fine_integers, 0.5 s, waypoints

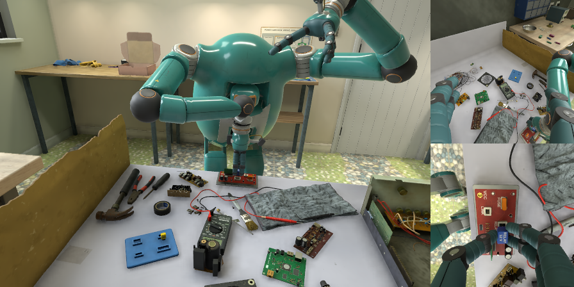R 314 -57 54, 1 -1 -100, 98 -19 2, 9, tips 0 -13 145, 12 13 146, -12 13 146. L 458 44 468, 50 -66 -56, -81 -58 -3, 126, tips 0 75 145, 12 -74 147, -12 -74 147. Base. Camera 1112 -247 525, -90 12 -41, 12 99 2
31371,-5685,5408,24132,19829,25,932,0,-1339,14484,1151,1338,14601,-1152,1268,14620,45806,4361,46761,21880,-11442,11805,12610,0,7515,14544,1152,-7409,14652,-1152,-7409,14652,0,0,0

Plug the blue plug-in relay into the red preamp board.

31405,-5621,4806,24120,19838,25,0,0,1227,13051,1152,-768,13664,-1152,-817,13644,45801,4367,46786,21879,-11442,11806,12610,0,7515,14544,1151,-7410,14652,-1151,-7410,14652,4,-2,0
